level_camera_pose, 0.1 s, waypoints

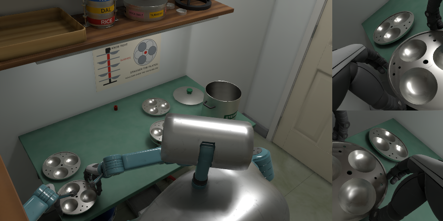R -240 1015 767, -12 99 -9, -64 0 77, 71, tips 13 3 124, 21 90 125, 4 89 125. L -360 1015 676, 13 99 8, 56 -1 -83, 71, tips 14 -3 125, 21 -90 125, 4 -89 126. Base. Camera 1042, 4 62 78, 100 -6 0
R440754442488599491436500577071t500500500i500500500m500500500 L410754419513599508556499417071t500500500i500500500m500500500 B500500500

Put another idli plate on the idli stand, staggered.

R447748445488599490436500577070t505502501i501499500 L418748423513599508556500417055t502487500i500510500m500505499 B499501500
